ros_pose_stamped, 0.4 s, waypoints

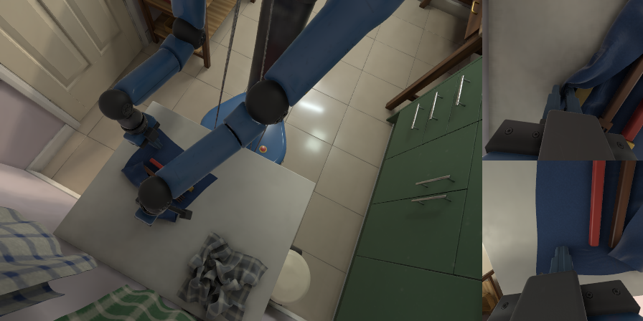R 463 -189 796, 0 20 -98, 100 0 0, 0. L 660 -73 807, 25 -21 -94, -97 0 -26, 13. Base. Camera 605 140 1521, -30 -6 -95, -45 89 8
right_pose: {position: {x: 0.4626, y: -0.1890, z: 0.7956}, orientation: {x: -0.703, y: -0.704, z: -0.071, w: 0.072}}
right_gripper: {position: 0.0000}
left_pose: {position: {x: 0.6601, y: -0.0725, z: 0.8071}, orientation: {x: -0.686, y: 0.708, z: -0.165, w: 0.019}}
left_gripper: {position: 0.0133}
base: {forward: 0.0000, left: 0.0000, turn_left: 0.000}

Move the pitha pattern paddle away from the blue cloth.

right_pose: {position: {x: 0.4625, y: -0.1883, z: 0.7923}, orientation: {x: -0.703, y: -0.704, z: -0.072, w: 0.073}}
left_pose: {position: {x: 0.6602, y: -0.0726, z: 0.8066}, orientation: {x: -0.686, y: 0.708, z: -0.164, w: 0.018}}
left_gripper: {position: 0.0155}
base: {forward: 0.0000, left: 0.0001, turn_left: 0.000}
